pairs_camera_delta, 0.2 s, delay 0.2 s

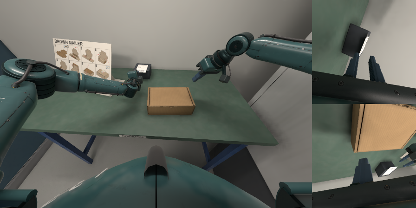R 196 -126 520, -36 33 87, -89 15 -43, 0. L -118 -186 668, 3 -57 82, -14 -82 -56, 24. Base. Head 0 46. Camera 445, 0 -70 -72

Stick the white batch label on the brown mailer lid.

R: position x=+0 y=+0 z=+0 | L: position x=-9 y=-19 z=+37 rotation rx=+8.8 ry=+1.5 rz=+11.6 | base forward=+0 left=+0 turn_left=+0.0
